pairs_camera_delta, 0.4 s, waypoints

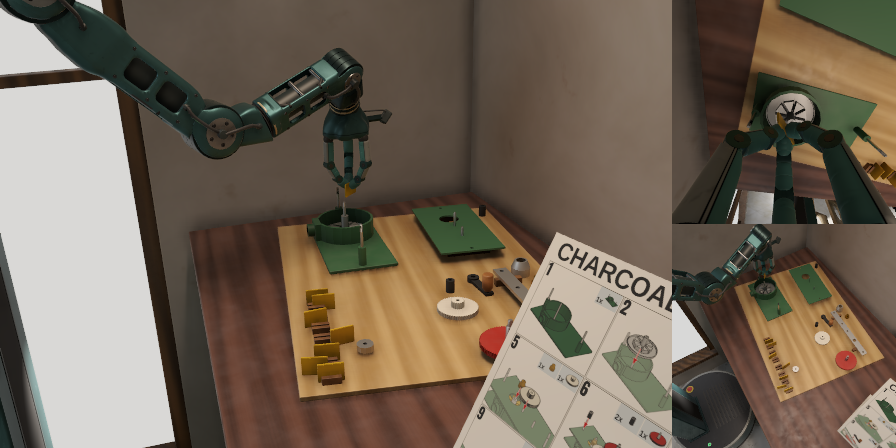R 25 -88 1415, 5 93 36, -7 36 -93, 0, tips 0 -7 152, 9 5 153, -6 3 152. Base. Camera 562, -5 -93 -37

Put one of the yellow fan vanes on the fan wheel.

position x=+3 y=+37 z=+18 rotation rx=+0.5 ry=+0.0 rz=-0.4 grip=+8 thumb thumb_x=+1 thumb_y=+13 thumb_z=-8 index index_x=-21 index_y=-14 index_z=-15 middle middle_x=+20 middle_y=-10 middle_z=-14 | base forward=+0 left=+0 turn_left=+0.0
